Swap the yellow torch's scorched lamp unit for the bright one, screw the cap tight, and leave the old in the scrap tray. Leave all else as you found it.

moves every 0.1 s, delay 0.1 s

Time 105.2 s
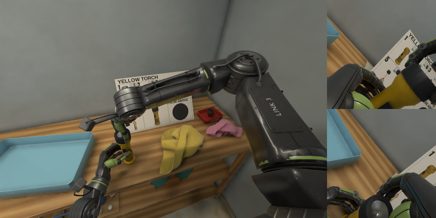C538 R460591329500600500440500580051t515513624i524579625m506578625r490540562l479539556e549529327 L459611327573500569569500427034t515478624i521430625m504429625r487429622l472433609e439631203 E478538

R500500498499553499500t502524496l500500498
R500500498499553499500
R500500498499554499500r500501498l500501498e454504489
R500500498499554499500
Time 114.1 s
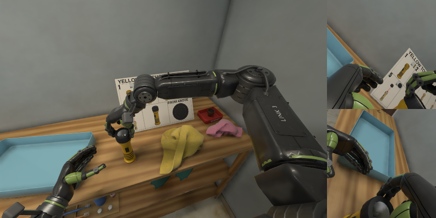C538 R460591329500600500401500516055t514511625i523580625m506581625r490543555l478542550e560538328 L440599309574500567567500426080t515501625i521406625m504406625r488405622l473404606e419623187 E478538

Rt501487499i500512500m501513500l500499503
Rt500492500m501507500r500498507l501498506
R501497499500501500500i500501500m500501500r500499503l500499502
R501488499500504500500l501498503e500489498
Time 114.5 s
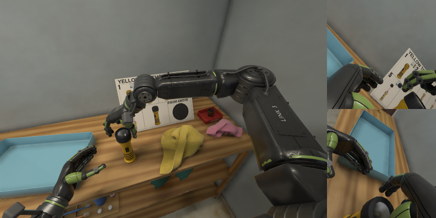C538 R460591329500600500401500516081t515498624i523594625m506595625r490541560l478540554e560538328 L440599309574500567567500426080t515501625i521406625m504406625r488405622l473404606e419623187 E478538

R501478499500507500500t500501500r500500502l501499503
R504473498501509500500
R509471498500511500500l500500502 L501499499
R518471500500513500500r500500502l500500501
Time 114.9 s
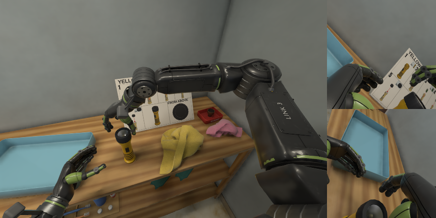C538 R461584328500600500403500525080t515499624i523594626m506595626r490541563l479539558e560533327 L440600309574500567567500426080t515501625i521406625m504406625r488405622l473404606e419623187 E478538

R527472501500514500500
R534472501500515500500r500500502
R535473501500515500500e528483485
R529478500500512499500e522487487
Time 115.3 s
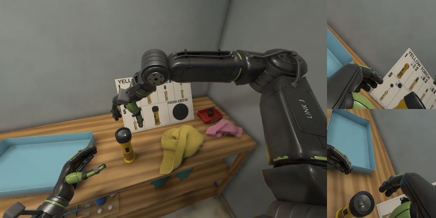C538 R471572329500600500410500544080t515499624i523594626m506595626r490541565l479539559e570526323 L440600309574500567567500426080t515501625i521406625m504406625r488405622l473404606e419623187 E478538

R520485500500508499500
R510492500500504499500
hold
hold
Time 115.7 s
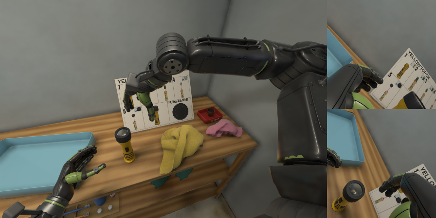C538 R480565330500600500417500556080t515499624i523594626m506595626r490541566l479539559e577523319 L440599310574500567567500426080t515501625i521406625m504406625r488405622l473404606e419623187 E478538

R499499499500500500500
R500499499
hold
hold
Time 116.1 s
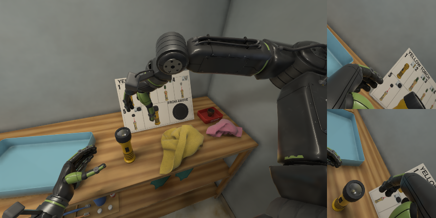C538 R480565330500600500417500556080t515499624i523594626m506595626r490541566l479539559e577522319 L440599309574500567567500426080t515501625i521406625m504406625r488405622l473404606e419623187 E478538

hold
hold
hold
hold
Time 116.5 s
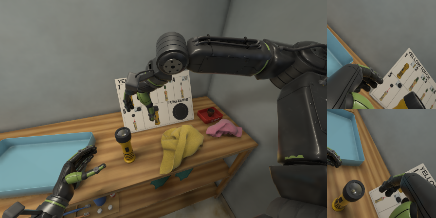C538 R480565330500600500417500556080t515499624i523594626m506595626r490541566l479539559e577522319 L440599309574500567567500426080t515501625i521406625m504406625r488405622l473404606e419623187 E478538

hold
hold
hold
hold
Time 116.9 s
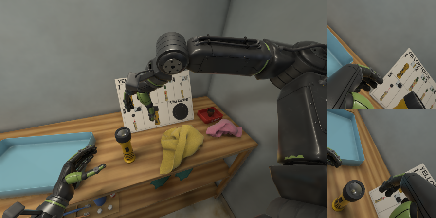C538 R480565330500600500417500556080t515499624i523594626m506595626r490541566l479539559e577522319 L440599309574500567567500426080t515501625i521406625m504406625r488405622l473404606e419623187 E478538

done
